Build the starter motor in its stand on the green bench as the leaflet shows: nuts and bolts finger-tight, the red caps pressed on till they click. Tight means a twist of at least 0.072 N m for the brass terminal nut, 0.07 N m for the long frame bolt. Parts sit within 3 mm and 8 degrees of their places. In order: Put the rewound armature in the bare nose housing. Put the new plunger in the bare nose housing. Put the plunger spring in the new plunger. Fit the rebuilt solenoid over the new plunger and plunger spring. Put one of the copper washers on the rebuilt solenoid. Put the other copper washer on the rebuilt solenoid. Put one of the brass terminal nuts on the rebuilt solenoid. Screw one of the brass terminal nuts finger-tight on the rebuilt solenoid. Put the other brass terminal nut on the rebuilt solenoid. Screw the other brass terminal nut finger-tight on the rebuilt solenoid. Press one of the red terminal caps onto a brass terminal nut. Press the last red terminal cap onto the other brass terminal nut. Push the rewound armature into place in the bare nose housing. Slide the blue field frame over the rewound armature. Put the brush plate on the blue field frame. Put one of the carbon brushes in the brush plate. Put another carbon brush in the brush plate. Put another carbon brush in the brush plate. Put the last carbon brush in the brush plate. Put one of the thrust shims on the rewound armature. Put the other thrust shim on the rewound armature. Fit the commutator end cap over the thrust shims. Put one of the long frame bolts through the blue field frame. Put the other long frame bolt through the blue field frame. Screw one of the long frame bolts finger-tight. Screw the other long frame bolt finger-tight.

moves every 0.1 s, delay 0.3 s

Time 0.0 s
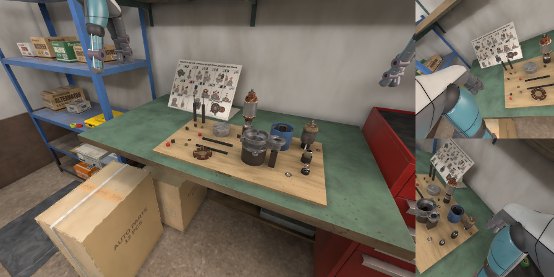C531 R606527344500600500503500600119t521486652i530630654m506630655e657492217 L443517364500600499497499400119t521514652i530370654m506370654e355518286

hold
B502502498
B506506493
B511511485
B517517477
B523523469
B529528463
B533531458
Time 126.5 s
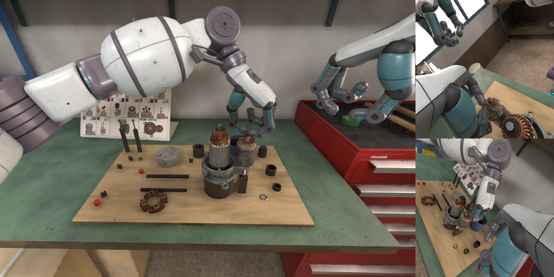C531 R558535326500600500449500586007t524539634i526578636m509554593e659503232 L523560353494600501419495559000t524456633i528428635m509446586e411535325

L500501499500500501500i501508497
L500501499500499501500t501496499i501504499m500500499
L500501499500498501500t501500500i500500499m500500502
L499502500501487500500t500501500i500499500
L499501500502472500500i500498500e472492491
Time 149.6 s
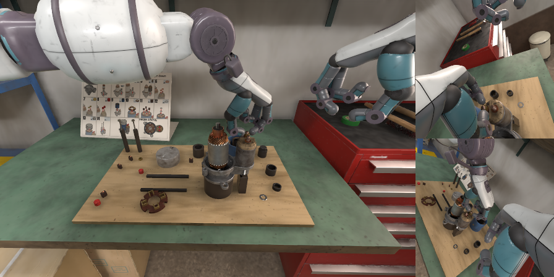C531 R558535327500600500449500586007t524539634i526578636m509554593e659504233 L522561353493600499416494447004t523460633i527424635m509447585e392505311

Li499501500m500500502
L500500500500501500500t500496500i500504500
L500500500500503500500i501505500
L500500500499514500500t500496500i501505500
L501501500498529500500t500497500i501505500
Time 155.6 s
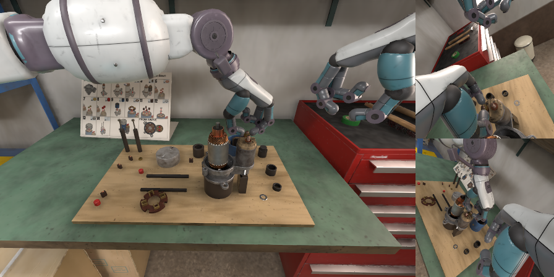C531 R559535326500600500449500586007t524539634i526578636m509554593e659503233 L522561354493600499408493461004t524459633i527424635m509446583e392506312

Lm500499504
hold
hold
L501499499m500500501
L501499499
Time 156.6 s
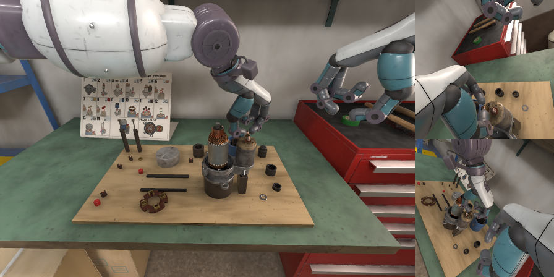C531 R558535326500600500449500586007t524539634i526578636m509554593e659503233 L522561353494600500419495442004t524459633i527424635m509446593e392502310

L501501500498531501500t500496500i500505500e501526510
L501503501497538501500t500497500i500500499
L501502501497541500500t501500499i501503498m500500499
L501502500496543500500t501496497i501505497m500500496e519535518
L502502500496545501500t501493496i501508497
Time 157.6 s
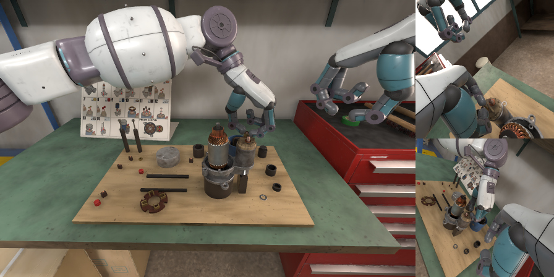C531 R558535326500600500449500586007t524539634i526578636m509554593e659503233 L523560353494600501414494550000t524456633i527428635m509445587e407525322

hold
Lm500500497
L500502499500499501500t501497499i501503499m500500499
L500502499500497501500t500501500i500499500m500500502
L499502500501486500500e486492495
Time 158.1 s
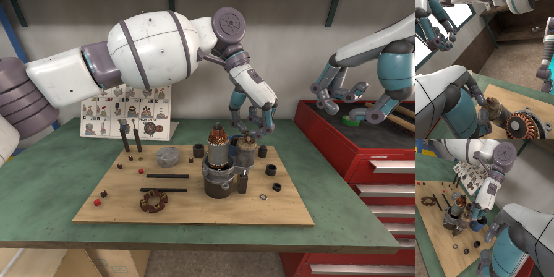C531 R558535327500600500449500586007t524539634i526578636m509554593e659503233 L524560353494600500421495562000t524456633i527428635m509445582e411527324

L499501500502471500500t500501500
L498500501503460500500t500501500i500498500
L497499500503455499500t500502500i499497500e463475481
L497499500504455499500m500500502
L498499500504457498500
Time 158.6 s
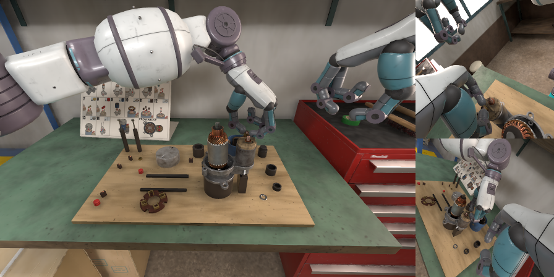C531 R559535326500600500449500586007t524539634i526578636m509554593e659503232 L523561353492600500405493531001t524457633i527427635m509445584e403522321

L499500500504459498500e483464481
L499499500503459498500m500500503
L499498499503464499500m500500505
L500499499502479499500m500500506
L500500500502492500500
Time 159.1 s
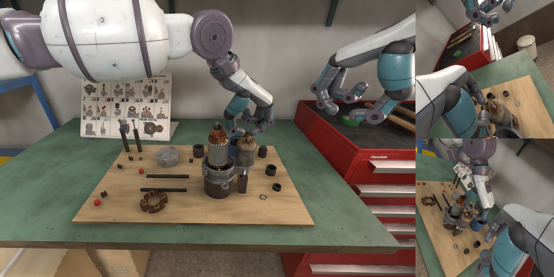C531 R559535326500600500449500586007t524539634i526578636m509554593e659504233 L522561353493600499410493458003t524459633i527425635m509445586e392505311

Lt501500500
Lm500500501
L500500500500501500500t500497500i500502500e501497499
L500500500500502500500t500495500i501504500
L500500500500507500500i501504500
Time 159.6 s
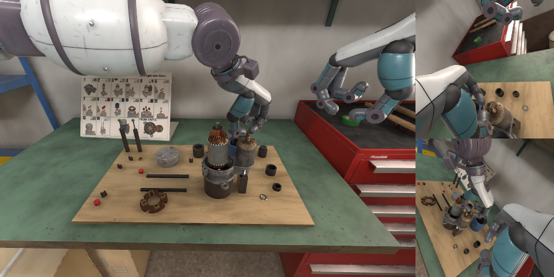C531 R558535326500600500449500586007t524539634i526578636m509554593e659503232 L522561353493600500419495441004t524459633i527425635m509446592e393500309

L501500500499520500500t500496500i500502500
L501501500497533500500t500497500i500499500
L501501501497540500500t500500499i500502499
L501502501497542500500t501497498i501505498m500500498e513535517
L502502500496543501500t501494496i501509496m500501496
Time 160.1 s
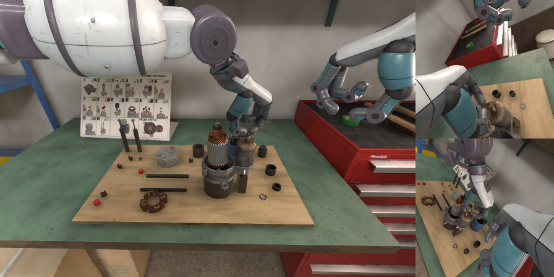C531 R558535326500600500449500586007t524539634i526578636m509554593e659503233 L523561353493600500407494464000t524455634i527427636m509446592e392507312

L502502499496544501500t501493496
L502502499496545501500t501492496m500500496e538527521
L502502499496544501500m500500496
L501501499497530501500m500500496e530508511
L501501499499513501500m500500496
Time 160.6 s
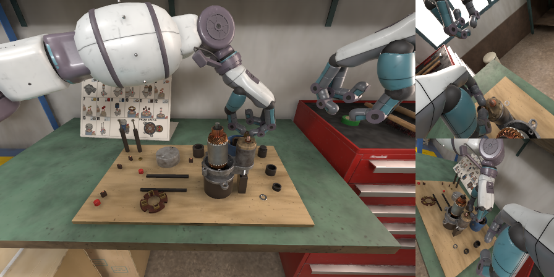C531 R558535326500600500449500586007t524539634i526578636m509554593e659503233 L523561353494600501408494538000t523456633i527428635m509446588e403523321

hold
Lm500500496
hold
Lt502493497i501506498m500500498
L500501500500499501500t501497499i501502499m500500501
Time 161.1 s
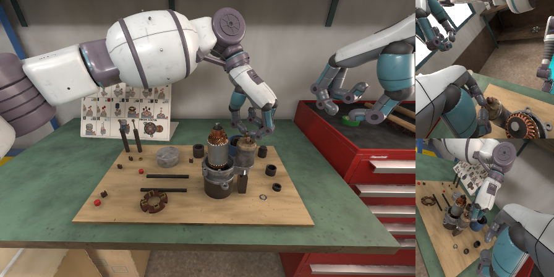C531 R558535327500600500449500586007t524539634i526578636m509554593e659504233 L524561353494600501421495562000t523456633i527428635m509446582e411525324

L500501500500496501500t500501500i500499500m500500502
L499501500501483500500
L498501501502468500500t500501500i499498500e469489488
L497500501503459499500t500501500
L497499500504455499500t500502500i500497500e464472480
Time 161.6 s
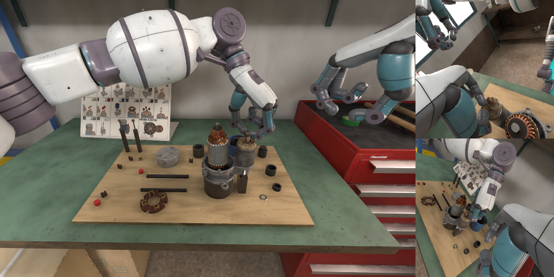C531 R558536327500600500449500586007t524539634i526578636m509554593e659504233 L524561353493600500416494554000t523457633i527428635m509446582e409525323

L498499500504456499500t500502500i500498500
L499498500503457498500e476464479
L499499500503459498500
L498499499504459498500m500500503
L499498499504467499500t501500500m500500507e500465486
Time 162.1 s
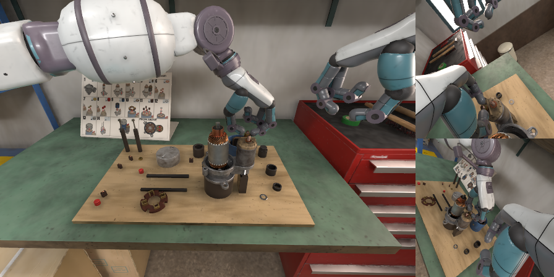C531 R558535326500600500449500586007t524539634i526578636m509554593e659503233 L523561353492600499402492482003t523459633i527424635m509446582e394511314

L500498499502482499500m500500508
Li500500501m500500506
Lm500499504
hold
hold
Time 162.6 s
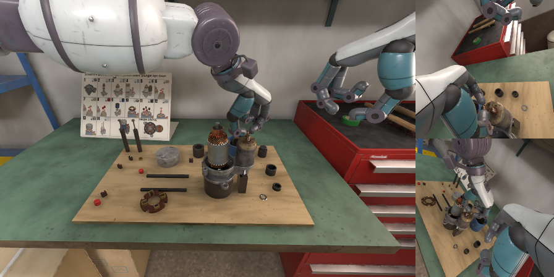C531 R558535326500600500449500586007t524539634i526578636m509554593e659503233 L522561353494600499419494442003t524459633i527424635m509446590e393498309

L500499500500501500500t500499500i500502500
L500500500500505500500t500495500i500505500
L501501500499517500500i500505500
L501501501498531501500t500496500i500501500
L501502501497539501500t500497500i500500499e504535515
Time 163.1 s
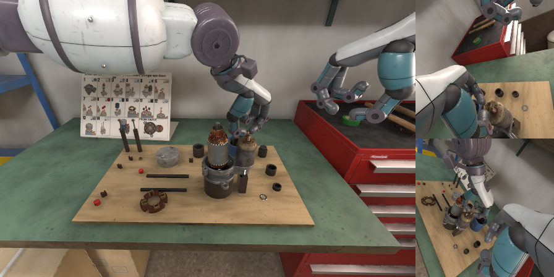C531 R558535326500600500449500586007t524539634i526578636m509554593e659503233 L522561353494600500417495444001t524458633i527426636m509445592e392499309

L501502501497541500500t501499499i501504498
L502502500497542500500t501496497i502508497m500500496
L502502499496544501500t501493495i502510495e528532520
L502502499496546501500i501509496m500500496
L502502499496546501500m500500496e541519519
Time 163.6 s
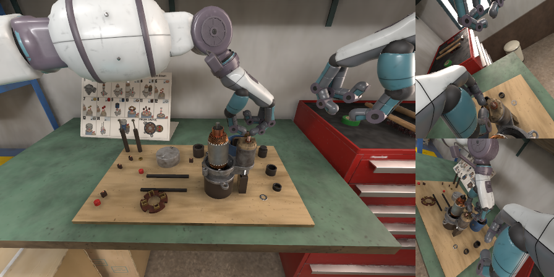C531 R558535326500600500449500586007t524539634i526578636m509554593e659503233 L523561353493600501400493504000t524456634i527428636m509445592e396516316

L501501499497533501500m500500496
L501501499498516501500m500500496
Lm500500496
hold
Lt502492496i501507497m500500497
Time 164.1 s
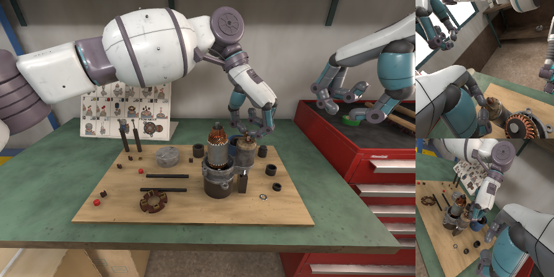C531 R558535326500600500449500586007t524539634i526578636m509554593e659503233 L523561353494600500421495561000t524457633i527429635m509445585e410524323

L500501500500499501500t501496499i501503499m500500499
L500501500500497501500t500501500i500499500m500500502
L499501500501485500500
L499501500502471500500e472489489
L498500501503460500500t500501500i500498500
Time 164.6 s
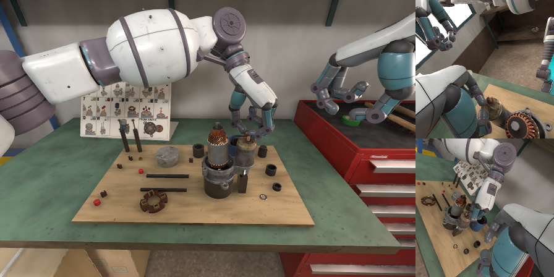C531 R558535326500600500449500586007t524539634i526578636m509554593e659503233 L524561353493600500421495561000t524457633i527429635m509445582e411524324

L497499500504456500500t500503500i499497500e463473480
L498499501504455499500t500502500i499497500
L498499500504457498500e475462478
L499500500503458498500i500499500m500500502
L499499499504459498500m500501505
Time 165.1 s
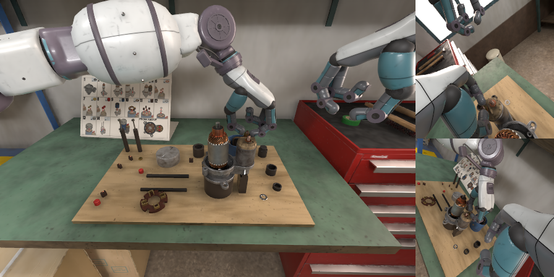C531 R558535327500600500449500586007t524539634i526578636m509554593e660504233 L523561353492600500400492500004t523460633i527426635m509445583e397514316

L499498499503464499500m500500507e499462484
L499499499503479499500t501499500m500500506
L500499500
L500501501501499500500m499500502
hold
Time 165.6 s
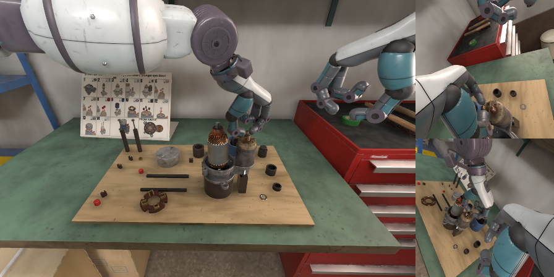C531 R558535327500600500449500586007t524539634i526578636m509554593e659503233 L522561353493600499419494442004t524460633i527425635m509446590e393497308

Lt500498500i500502500m500500501
L500499499500502500500t500495500i500505500m500500501
L500499499499507500500
L500500501498520500500t500496500i501505500
L501502501498533500500t500501500i500501500
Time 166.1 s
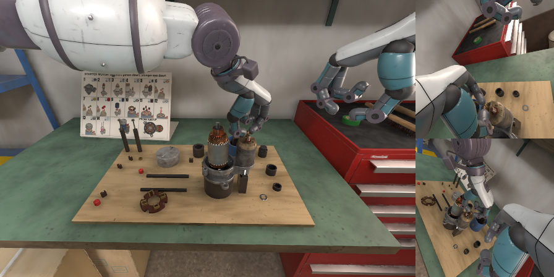C531 R558535326500600500449500586007t524539634i526578636m509554593e659503233 L522561353493600500419495442000t524457633i527426635m509446593e393497308

L501502501497540500500t501498498i501504497m500500499e505539517
L501502500497542501500t501495496i501506496m500501496
L502502500497543501500t501495497i501505497
L502502499496544501500i501506498m500500496e528532520
L502502499496546501500t500494497m500500496
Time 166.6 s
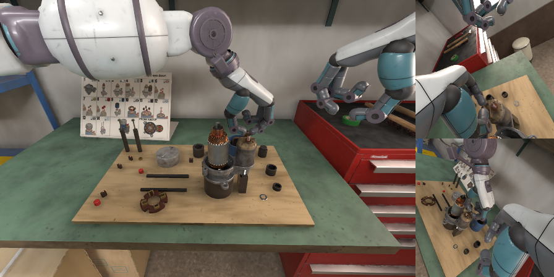C531 R558535326500600500449500586007t524539634i526578636m509554593e660503232 L523560353493600501401493492000t524456633i527428635m508446591e395511314

L502502499496544501500t501493497i501507497m500500496e541519519
L502502499497530501500t501492497m500500496
L501502499
Lt501491496i501507497m500500496
hold
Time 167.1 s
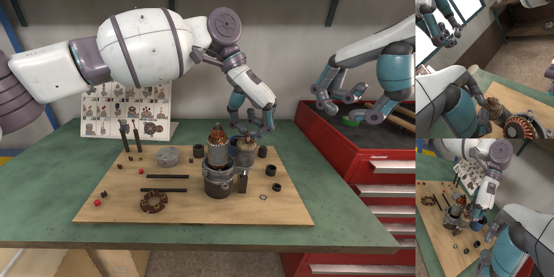C531 R558535326500600500449500586007t524539634i526578636m509554593e659503232 L524561353494600500420495560000t524456633i527429635m508446585e410524323

Lt501493496i501506497
Lt500497499i500502499m500500501
L500502499500496501500t500501500i500499500m500500502
L499501500501483501500m500500502e484494494
L499501500502468500500t500501500i500498500e471486488
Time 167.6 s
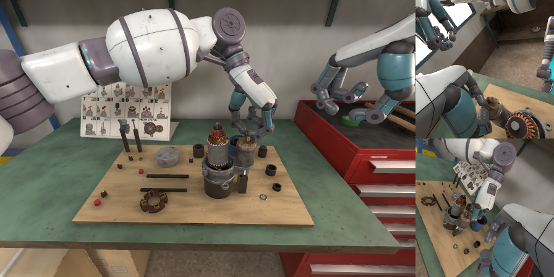C531 R558535327500600500449500586007t524539634i526578636m509554593e659504233 L524561353494600500421495561000t524456633i527429635m509446581e411524323

L498500500503459499500t500501500
L497499500504455499500t500503500i499497500e463472479
L498499500504456499500i499497501
L499499500503457499500t500501500e477461478
L499500499503459498500m500500503
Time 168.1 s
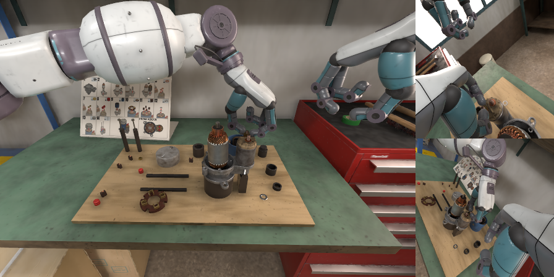C531 R559535326500600500449500586007t524539634i526578636m509554593e660503233 L523561353492600500401492513001t524458633i527426635m508446583e399516317

L499498500504459499500m500500506e495455480
L499499499503467499500m500500507
L500499499503482499500m500499506
Lm500500503
Lm500499502
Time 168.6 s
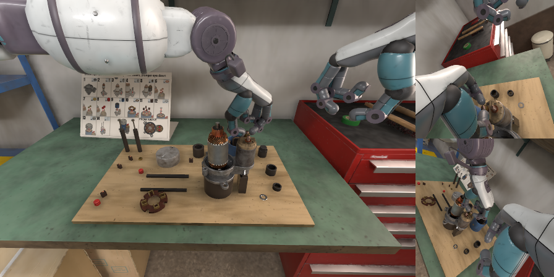C531 R558535327500600500449500586007t524539634i526578636m509554593e659503233 L522561353493600499416494446003t524459633i526424635m508446589e393497309

L499500501500500500500
Lt500497500i500503500
L500499500500502500500t500495500i500505500m500500501
L501500500499509500500
L501501500498522501500t500496500i500501500e498520508
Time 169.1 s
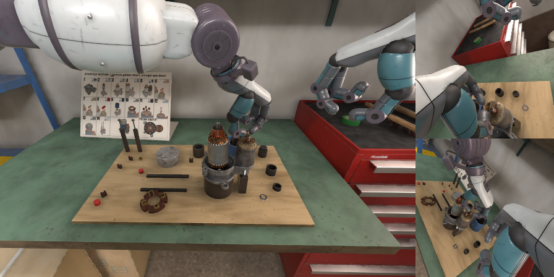C531 R558535326500600500449500586007t524539634i526578636m509554593e659503233 L522561353494600500419495442003t524459633i526425636m509445592e393496308

L501502500497533501500t500501500i500501499
L501502501497539500500t501498498i501504498m500500499
L501502501497541500500t501495497i501507497m500501496e512539519
L501502500497543500500
L502502500496545501500t501494497i501507497m500500496e531531521
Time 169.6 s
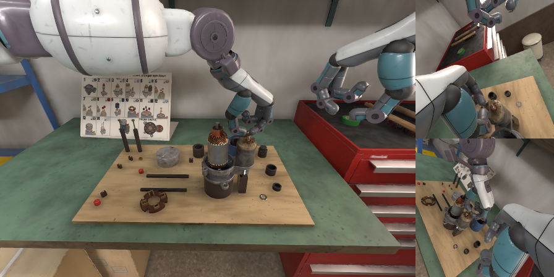C531 R558535326500600500449500586007t524539634i526578636m509554593e659503233 L523561353493600500402493479000t524456634i527427636m509446593e393507313

L502502499496546501500t501493496m500500496
L503502499496543501500i502508496m500500496e541518518
L502502499497528501500t502492496m500500496
hold
Lt502491496i501507497m500500496
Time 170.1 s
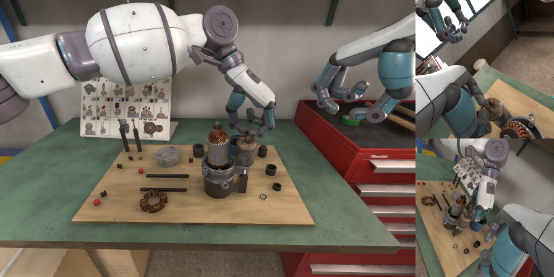C531 R559535326500600500449500586007t524539634i526578636m509554593e659503232 L523561353494600501415495553000t523456633i527429635m509446586e407522322

L500501499500500501500
Lm500500497
Lt501493497i500505498m500499498
L500501500500499501500t500498499i500502499m500500501
L500501500500495501500t500501500i500499500
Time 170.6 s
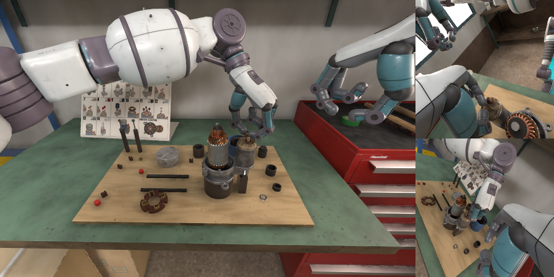C531 R558536327500600500449500586007t524539634i526578636m509554593e659504233 L524561353494600500421495562000t524457633i528429635m509446581e411523323

L499501500501481500500
L498501501503467500500t500501500i500498500e468488487
L497500501503458500500t500501500i500498500e463478482
L498499500504455499500t500502500i500497500
L498499500504456498500e472464478
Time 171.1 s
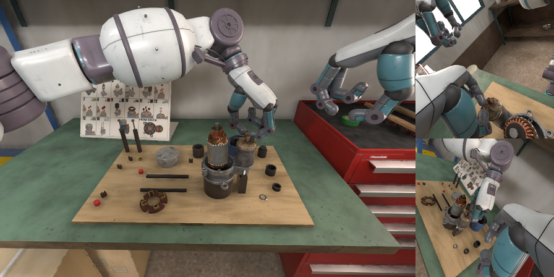C531 R559535326500600500449500586007t524539634i526578636m509554593e659504232 L523561353492600500409493541000t523458633i528428635m509446582e405521321

L498500500504458498500i500498500m500500502
L498499500503459499500i499499501m500500506
L499498499503459499500t501500500m500500507e497455480
L500498499503468499500m500500506
L500498499503483499500m500500504
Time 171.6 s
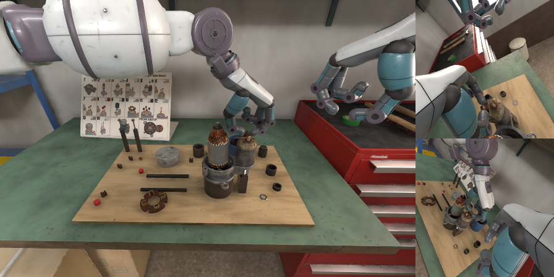C531 R559535326500600500449500586007t524539634i526578636m509554593e659503233 L522561353492600499406492467003t523459633i527425635m509446584e393503311

Lm500499503
hold
Lm500500502
Lm500500501
Lt500498500i500502500m500500501
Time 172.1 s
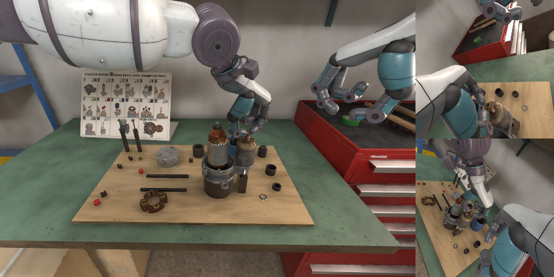C531 R558535326500600500449500586007t524539634i526578636m509554593e659503233 L522561353493600500419494441004t524459633i527424636m509446592e394494307

L500500500500502500500t500495500i500506500
L500501501500505500500
L500501501499517500500t500496500i500501499
L501501500498529500500t500501500i500502499e498529512
L501502501497538500500t500498498i501504498m500500499
